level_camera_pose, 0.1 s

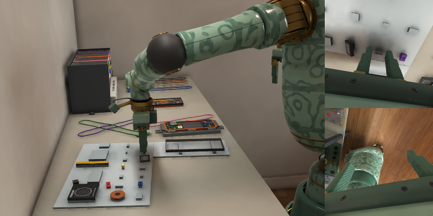R 473 395 1565, 1 100 -1, 76 0 65, 110. L -74 495 1151, 0 100 0, 1 0 100, 28. Base. Camera 1285, -1 31 95, 100 3 0
R618599641501600499576500565110 L481624538500600500501500600028 B500500500

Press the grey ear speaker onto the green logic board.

L482624538499600500501500600028
